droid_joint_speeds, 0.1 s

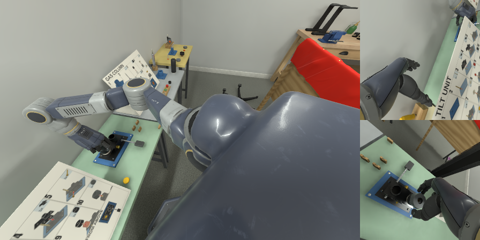R joints 9 85 -88 52 94 -108 -156, 533 -90 119, 24 9 -97, -91 -33 -26, 53, tips 15 13 124, 23 81 125, 7 81 125, -10 40 66, -21 39 60. L joints 83 79 -44 110 92 -99 3, 387 346 324, 0 0 -100, -94 35 0, 96, tips 15 12 123, 21 -106 124, 4 -106 125, -13 -107 122, -28 -104 102. Torso joints 568. Base. Head -57 50. Camera 75 -63 624, 34 -54 -77, -84 -54 0

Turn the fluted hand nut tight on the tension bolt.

[0.00, 0.01, 0.00, 0.01, 0.00, 0.00, 0.00, 0.45, 0.000, 0.000, 0.000, 0.000, 0.000, 0.000, 0.000, 0.000, 0.000, 0.000, 0.000, 0.000, 0.000, 0.000, 0.000, 0.00, 0.00, 0.00, 0.00, 0.00, 0.00, 0.00, 0.00, 0.000, 0.000, 0.000, 0.000, 0.000, 0.000, 0.000, 0.000, 0.000, 0.000, 0.000, 0.000, 0.000, 0.000, 0.000, 0.000, 0.000, 0.000, 0.00, 0.00, 0.00]
